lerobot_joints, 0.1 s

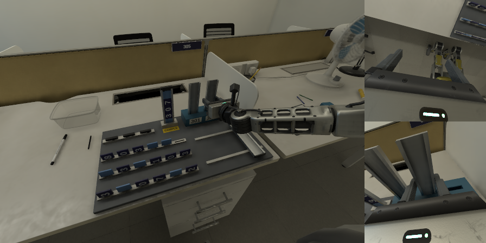R joints 67 64 -96 107 -20 -46 107, 582 -302 109, 97 -1 -25, -1 -100 0, 44. L joints 143 79 -107 125 120 -113 50, 279 320 303, 0 0 -100, 0 -100 0, 110. Torso joints 321. Base. Head -18 42. Camera 119 -26 460, 71 -23 -67, -31 -95 0
{"right_j1.pos": 67.2, "right_j2.pos": 63.9, "right_j3.pos": -96.0, "right_j4.pos": 106.8, "right_j5.pos": -19.6, "right_j6.pos": -45.6, "right_j7.pos": 106.7, "right_grip.pos": 40, "left_j1.pos": 142.9, "left_j2.pos": 79.2, "left_j3.pos": -106.5, "left_j4.pos": 124.9, "left_j5.pos": 119.6, "left_j6.pos": -112.9, "left_j7.pos": 50.5, "left_grip.pos": 100, "t1.pos": 320.6, "forward.pos": 0.0, "left.pos": 0.0, "turn_left.pos": 0.0, "pan.pos": -17.9, "tilt.pos": 42.1}

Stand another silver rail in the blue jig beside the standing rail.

{"right_j1.pos": 67.2, "right_j2.pos": 63.9, "right_j3.pos": -96.0, "right_j4.pos": 106.8, "right_j5.pos": -19.6, "right_j6.pos": -45.6, "right_j7.pos": 106.7, "right_grip.pos": 52, "left_j1.pos": 142.9, "left_j2.pos": 79.1, "left_j3.pos": -106.5, "left_j4.pos": 124.9, "left_j5.pos": 119.6, "left_j6.pos": -112.9, "left_j7.pos": 50.5, "left_grip.pos": 100, "t1.pos": 320.7, "forward.pos": 0.0, "left.pos": 0.1, "turn_left.pos": 0.0, "pan.pos": -17.9, "tilt.pos": 42.0}
